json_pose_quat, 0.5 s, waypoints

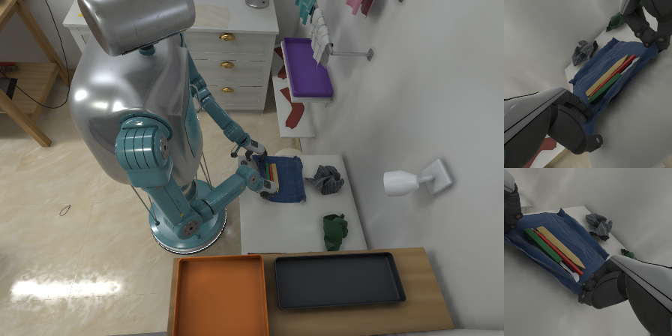R 403 -120 32, -9 0 -100, 100 0 -9, 0, tips 14 40 125, 21 50 126, 4 50 125. L 378 73 18, 0 0 -100, -100 0 0, 34, tips 15 -22 124, 21 -71 125, 4 -71 125. Base. Camera 239 -595 1079, 10 50 -86, 99 -7 8
{"right": {"position": [0.403, -0.120, 0.032], "rotation": [0.031, -0.708, -0.705, 0.031], "gripper": 0.000, "thumb": [0.014, 0.040, 0.125], "index": [0.021, 0.050, 0.126], "middle": [0.004, 0.050, 0.125]}, "left": {"position": [0.378, 0.073, 0.018], "rotation": [0.001, -0.707, 0.708, -0.001], "gripper": 0.034, "thumb": [0.015, -0.022, 0.124], "index": [0.021, -0.071, 0.125], "middle": [0.004, -0.071, 0.125]}, "base": [0.000, 0.000, 0.000]}

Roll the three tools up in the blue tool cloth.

{"right": {"gripper": 0.001, "thumb": [0.017, 0.062, 0.117], "index": [0.019, 0.037, 0.120], "middle": [0.005, 0.044, 0.122]}, "left": {"position": [0.380, 0.071, 0.014], "gripper": 0.028, "thumb": [0.015, -0.026, 0.124], "index": [0.021, -0.067, 0.125], "middle": [0.004, -0.067, 0.125]}}
